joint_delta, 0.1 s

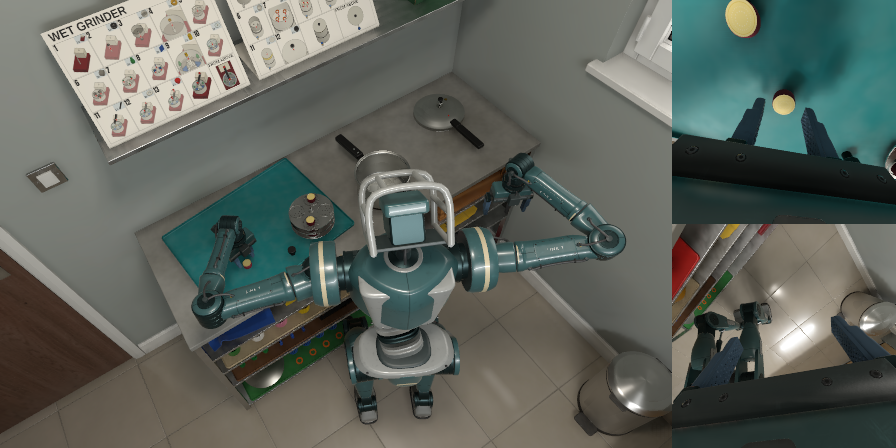R joints 34 104 -14 131 -68 97 -143, 275 -367 194, 0 0 -100, 0 -100 0, 110. L joints 87 108 -94 117 88 -84 51, 268 501 49, 0 -1 -100, 67 -74 0, 46. Torso joints 354. Base. Camera -614 140 1498, 57 2 -82, -7 -100 -7

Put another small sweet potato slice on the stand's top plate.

L494498491498495514501500
